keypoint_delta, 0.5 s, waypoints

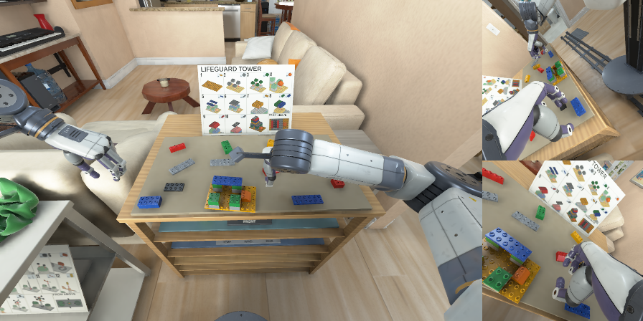R 80 417 350, 0 100 0, 3 0 100, 13, tips 18 27 106, 18 66 107, 6 43 74, -10 40 66, -21 39 59. L -352 358 307, 0 100 0, -100 0 0, 43, tips 15 -18 124, 24 -76 126, 7 -76 125, -10 -40 66, -21 -40 59. Base. Head 0 45. Camera 521, 0 71 71, 100 0 0

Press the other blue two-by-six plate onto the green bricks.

R639551478504499495499500504t500500500i500500500m500500500r500500499l500500500 L500500500504500500495500500t500501500i501499500m500500500r500500499l500500500 B500500500
